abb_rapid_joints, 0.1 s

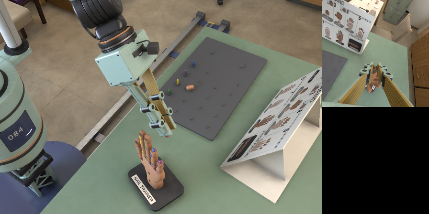R joints -21 19 137 73 -17 -67, 672 143 258, 55 -10 -83, 14 -97 21, 15. Torso joints 121. Base. Camera 972 -275 968, -37 51 -78, 84 55 -5
MoveAbsJ [-21.1,19.0,136.6,72.7,-17.4,-67.1], vmax, fine, tool0;
g_MoveTo 14.6;
Set_torso [120.8];
Set_base [0.0,0.0,0.0];

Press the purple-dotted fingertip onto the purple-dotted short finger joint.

MoveAbsJ [-20.0,19.4,134.1,89.4,-18.7,-77.8], vmax, fine, tool0;
g_MoveTo 7.1;
Set_base [0.0,0.1,0.0];
